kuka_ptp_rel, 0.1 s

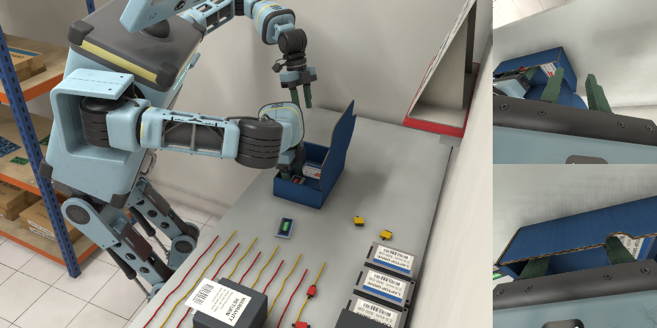R joints 111 5 -108 92 74 -76 111, 472 24 19, 19 -7 -98, 33 94 0, 77. L joints 142 60 -123 119 95 -56 6, 483 248 157, 23 -26 -94, 76 65 1, 36. Torso joints 419. Base. Camera 477 -1034 806, -11 82 -57, 99 14 -1

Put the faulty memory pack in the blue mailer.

R: PTP_REL {A1 -0.04, A2 -0.08, A3 -0.03, A4 -0.10, A5 0.01, A6 -0.03, A7 -0.01}
R: GRIP(71.4)
L: PTP_REL {A1 -0.02, A2 0.00, A3 0.00, A4 -0.04, A5 0.03, A6 0.01, A7 -0.05}
